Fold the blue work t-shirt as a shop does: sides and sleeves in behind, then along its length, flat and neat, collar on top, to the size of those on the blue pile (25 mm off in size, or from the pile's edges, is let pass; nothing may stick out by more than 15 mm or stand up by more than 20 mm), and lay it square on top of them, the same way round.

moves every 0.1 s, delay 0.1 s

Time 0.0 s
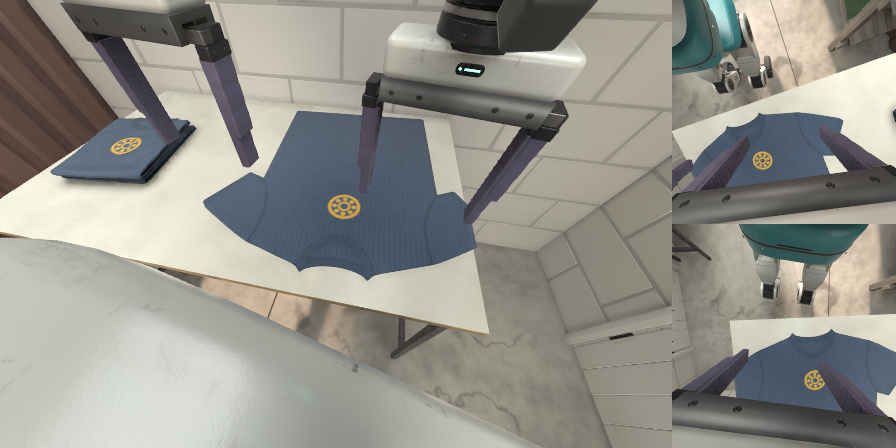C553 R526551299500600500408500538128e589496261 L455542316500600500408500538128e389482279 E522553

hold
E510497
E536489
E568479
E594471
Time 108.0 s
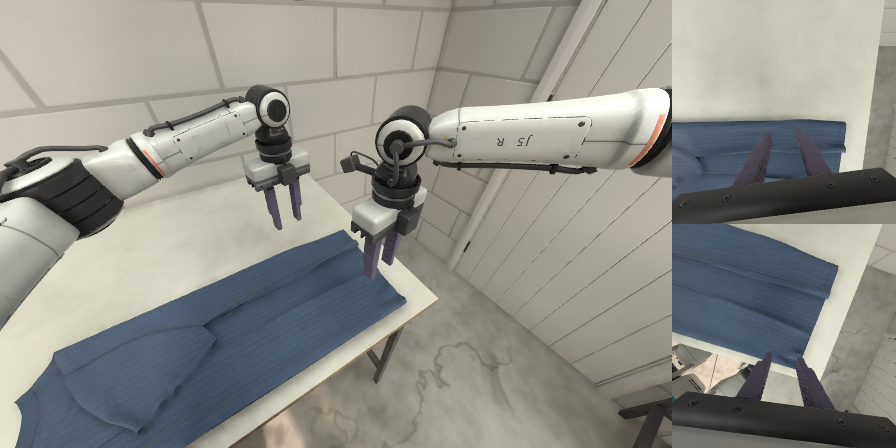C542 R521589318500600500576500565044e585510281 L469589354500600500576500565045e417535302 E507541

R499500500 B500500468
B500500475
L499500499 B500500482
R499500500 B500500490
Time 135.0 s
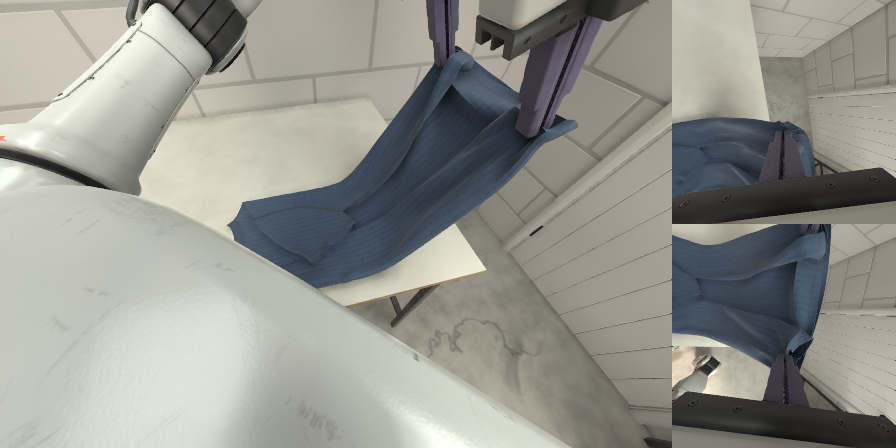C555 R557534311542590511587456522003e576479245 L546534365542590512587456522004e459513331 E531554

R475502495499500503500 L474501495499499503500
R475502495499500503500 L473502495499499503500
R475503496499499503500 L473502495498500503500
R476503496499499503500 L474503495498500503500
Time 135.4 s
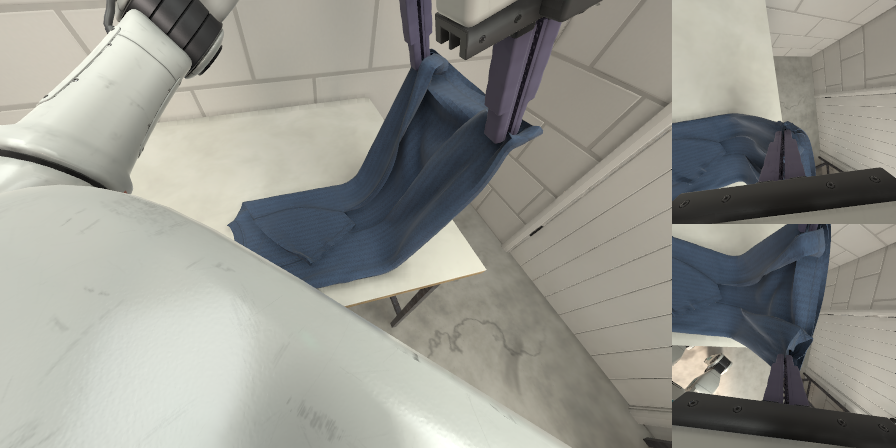C555 R547535309538592510589460523003e572479247 L534535363539592511589460523004e450515333 E532554

R476504496 L475504495499499503500
R477504496499500502500 L475504495499499502500
R477506496 L475506495
R477508496500499502500e488499503 L475508496499500501500e477504499
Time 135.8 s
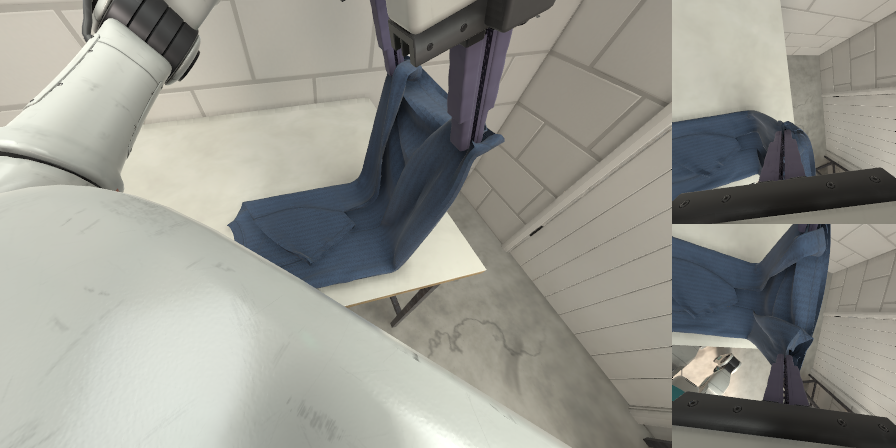C555 R536537307536593509590463524003e567479250 L523537361536593510589463525004e441518333 E532554

R477510496 L476510496499499502500
R478512496499500501500 L476511495
R478514496 L476514495499500501500
R479515497499499501500 L477515497499500501500
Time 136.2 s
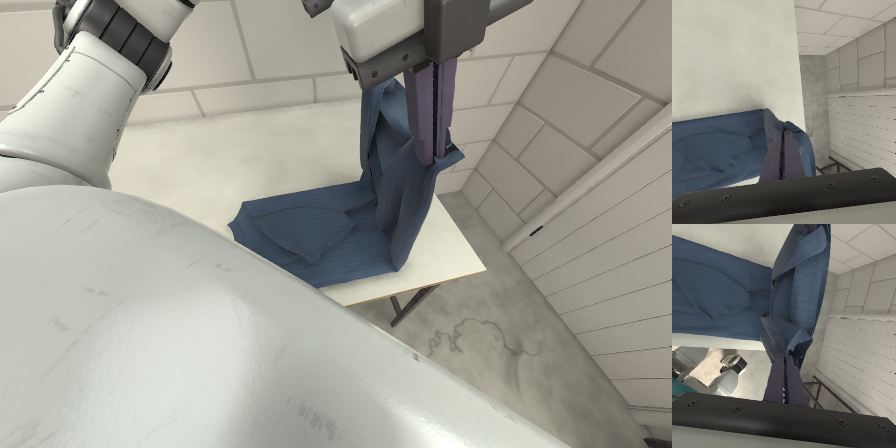C555 R526542305534594509590465525003e561480252 L512542359534593510590464526004e430521332 E531554

R483512498500499501500 L482512497
R488509498500500501500e497507507 L488508498499499501500
R494504499500500501500 L494505499
L498502500500500501500
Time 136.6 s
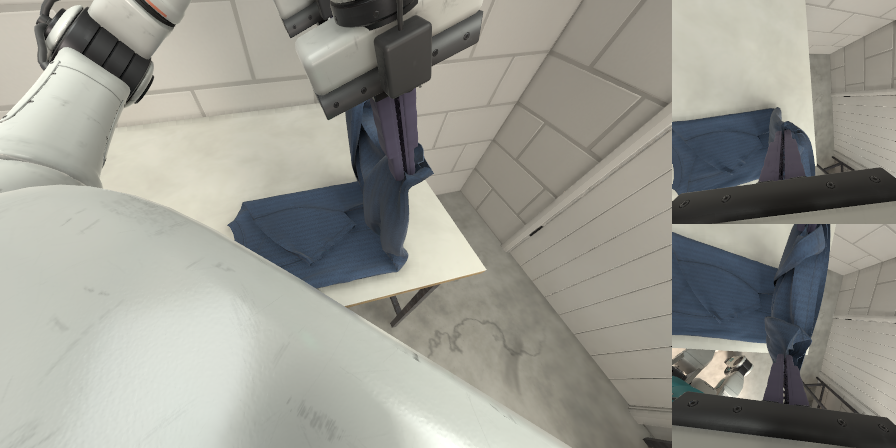C555 R521547305533594509591466525003e559482254 L507547358533594509590466527004e424524331 E532554

R500500500
hold
hold
E490501
E464503
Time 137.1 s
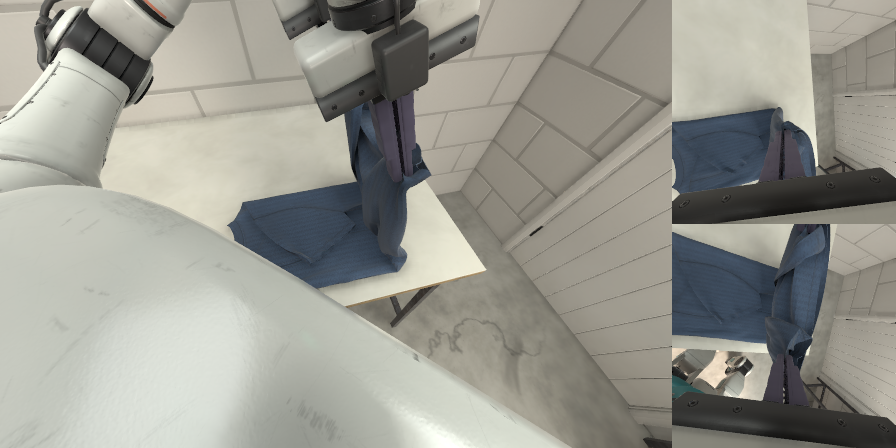C555 R521547305533594509591466525003e559482254 L506547358533594509590466526004e425523331 E532554

E433507
E409509
E405510
E423508
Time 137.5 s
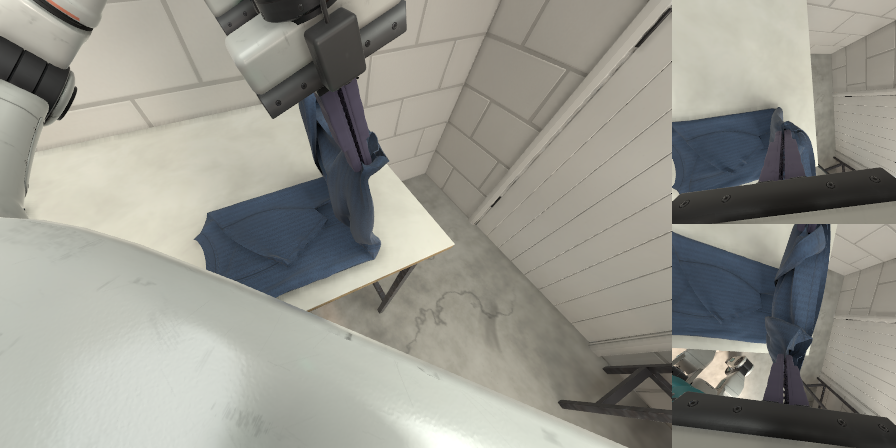C556 R499546308529594518580466550003e550482271 L470546355529594518579466551004e399523306 E515556

hold
hold
hold
hold
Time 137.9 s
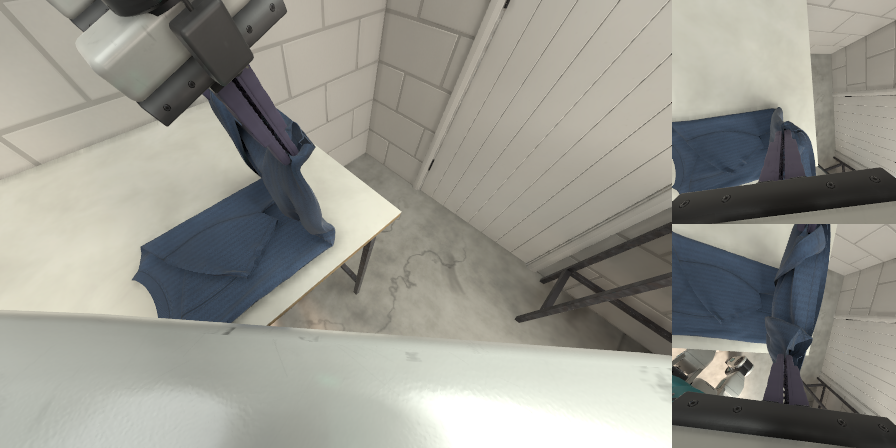C558 R482546307525594523568466565003e540481281 L445546347524594524567466566004e385522284 E503557

hold
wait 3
R501500500 L501500500
B500500501
L501500501 B500500503
